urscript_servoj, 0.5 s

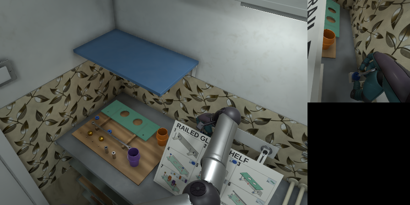R joints 39 78 77 52 -43 63 -54, 720 -48 1003, 0 0 -100, 54 84 0, 18, tips 17 24 106, 17 70 108, 6 44 74, -10 40 66, -21 39 60. Torso joints 740. Base. Camera 24 -288 1834, 59 44 -68, 60 -80 0
servoj([0.6848, 1.3638, 1.3440, 0.9036, -0.7585, 1.1033, -0.9467])
rq_move(208)
set_thumb([0.017, 0.024, 0.106])
set_index([0.017, 0.070, 0.108])
set_middle([0.006, 0.044, 0.074])
set_ring([-0.010, 0.040, 0.066])
set_little([-0.021, 0.039, 0.060])
set_torso([0.740])
set_base([0.000, 0.000, 0.0000])

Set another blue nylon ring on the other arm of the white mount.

servoj([0.6226, 1.2911, 1.3677, 0.8992, -0.7284, 1.1660, -0.9202])
rq_move(206)
set_thumb([0.018, 0.023, 0.106])
set_index([0.017, 0.070, 0.107])
